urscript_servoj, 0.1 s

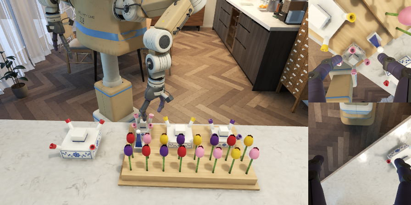R joints 116 -16 -90 87 -84 26 104, 282 37 340, 0 0 -100, 0 100 0, 126, tips 0 -74 146, 0 74 147. L joints 14 110 -46 110 -53 14 -79, 199 553 192, 1 -12 -99, 100 -3 1, 65, tips 0 41 146, 0 -40 147. Torso joints 741. Base. Camera 678 1019 714, -59 -57 -57, -69 73 0
servoj([2.0311, -0.2751, -1.5646, 1.5172, -1.4669, 0.4476, 1.8169]) # right
rq_move(0) # right
set_thumb([0.000, -0.074, 0.146]) # right
set_index([0.000, 0.074, 0.147]) # right
servoj([0.2512, 1.9117, -0.7971, 1.9273, -0.9275, 0.2470, -1.3716]) # left
rq_move(123) # left
set_thumb([0.000, 0.041, 0.146]) # left
set_index([0.000, -0.040, 0.147]) # left
set_torso([0.741])
set_base([0.000, 0.000, 0.0000])

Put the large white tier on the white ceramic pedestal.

servoj([0.2860, 1.9119, -0.9675, 1.8729, -0.7986, 0.2526, -1.2764]) # left
set_thumb([0.000, 0.042, 0.146]) # left
set_index([0.000, -0.041, 0.146]) # left
set_base([0.000, 0.000, -0.0003])
